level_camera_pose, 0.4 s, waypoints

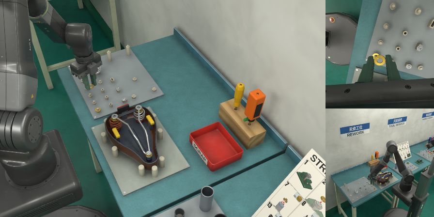R -290 889 1001, 0 100 -1, 64 0 77, 22. Base. Camera 1002, -1 72 70, 100 1 0
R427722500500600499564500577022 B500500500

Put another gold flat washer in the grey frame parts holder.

R426735503500600500564500577017
